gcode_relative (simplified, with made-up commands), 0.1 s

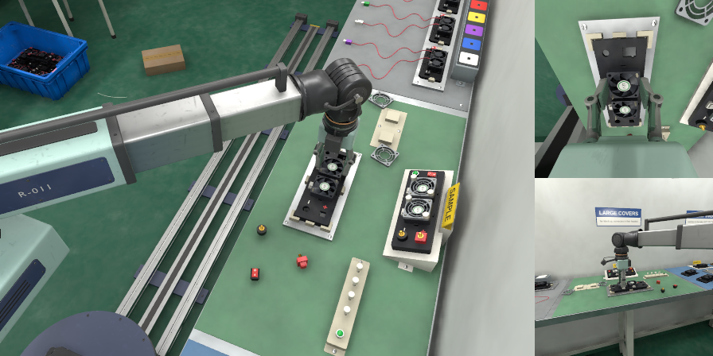R 548 -514 45, 1 0 -100, 0 -100 0, 49. Base. Camera -75 -612 796, 56 23 -79, 37 -93 0

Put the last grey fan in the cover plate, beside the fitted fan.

G91 G1 X0.0 Y0.0 Z0.5 A0.0 B0.0 C0.0 S61.3
